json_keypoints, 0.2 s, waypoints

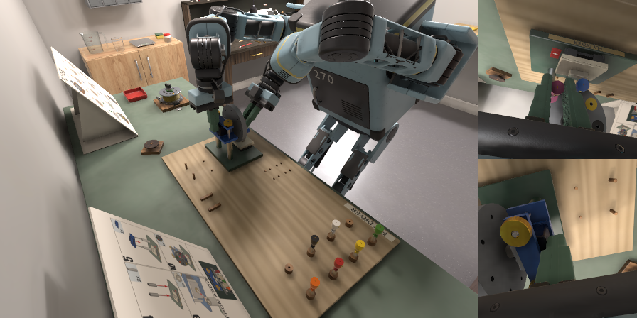R 587 -37 135, 1 0 -100, 100 1 1, 0. L 452 -71 90, 70 1 -71, -1 100 0, 14. Base. Camera 856 522 522, -41 -65 -64, -83 55 -3
{"right": {"points": [586.4, -37.5, 255.0, 577.1, -37.4, 135.0, 597.1, -37.2, 135.1]}, "left": {"points": [368.3, -72.3, 175.3, 452.3, -54.2, 89.9, 452.6, -88.6, 89.8]}, "base": [0.0, 0.0, 0.000]}

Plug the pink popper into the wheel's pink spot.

{"right": {"points": [586.1, -36.9, 255.1, 576.7, -37.8, 135.1, 596.7, -37.7, 135.2]}, "left": {"points": [372.6, -72.2, 175.6, 456.8, -61.0, 90.2, 457.0, -81.5, 90.1]}, "base": [-0.8, 0.0, 0.000]}
